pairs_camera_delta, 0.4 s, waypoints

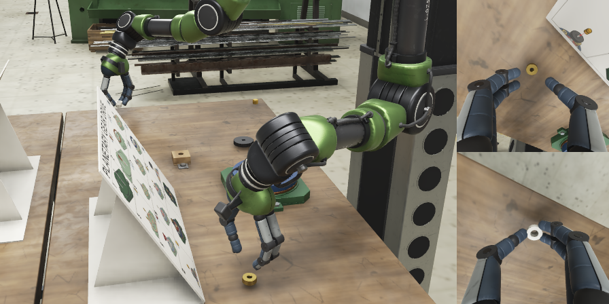R -350 -162 1794, 0 91 40, 74 -27 61, 17, tips 0 -17 145, 12 17 147, -12 18 147. L 36 173 984, 0 91 40, -72 -28 63, 40, tips 0 29 145, 12 -28 147, -12 -28 147. Base. Camera 622, 0 -91 -41

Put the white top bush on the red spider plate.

R: position x=+74 y=+27 z=-138 rotation rx=+0.2 ry=-19.6 rz=-8.9 grip=-14 thumb thumb_x=+0 thumb_y=+9 thumb_z=-3 index index_x=+0 index_y=-9 index_z=-3 middle middle_x=+0 middle_y=-9 middle_z=-3 | L: position x=+0 y=+0 z=-1 rotation rx=+0.1 ry=+0.0 rz=+0.0 grip=-1 thumb thumb_x=+0 thumb_y=+0 thumb_z=+0 index index_x=+0 index_y=+0 index_z=+0 middle middle_x=+0 middle_y=+0 middle_z=+0 | base forward=+0 left=+0 turn_left=+0.0
